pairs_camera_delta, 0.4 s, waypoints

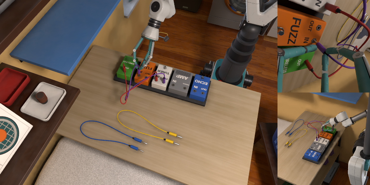R 4 -131 1195, -32 89 32, -39 19 -90, 18, tips 0 -24 200, 9 8 201, -7 8 202. Base. Camera 1842, -2 -53 -84

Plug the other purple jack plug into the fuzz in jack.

position x=+3 y=+10 z=+24 grip=-10 index index_x=-11 index_y=-1 index_z=-3 middle middle_x=+11 middle_y=-3 middle_z=-4 | base forward=+0 left=+0 turn_left=+0.0
